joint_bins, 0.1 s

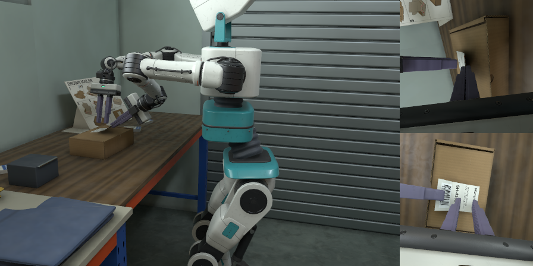R joints 96 33 -102 68 -71 72 -43, 595 -169 123, 7 26 -96, 97 -25 0, 28. L joints 95 -7 -115 95 -147 72 19, 532 -138 115, 79 -21 -57, -55 15 -82, 0. Torso joints 330. Base. Camera 90 1382 483, 4 -97 -25, -100 -5 3

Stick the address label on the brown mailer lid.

125 127 127 128 126 124 129 55 126 127 126 128 126 128 130 30 128 128 128 128
